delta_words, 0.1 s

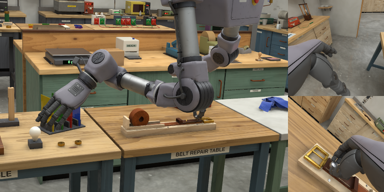R 286 616 2009, 0 100 0, 49 0 -87, 17, tips 15 30 125, 22 61 125, 5 62 125, -12 42 57, -28 39 52. L -256 434 1324, -44 87 21, 45 0 90, 96, tips 15 12 123, 26 -105 124, 5 -106 125, -16 -106 122, -40 -102 103. Base. Camera 682, 1 26 97, 100 -6 0

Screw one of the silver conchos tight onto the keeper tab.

R down 1 close 15t501510497i500495498m500496499r500500500l500500500 L right 0 B500500500
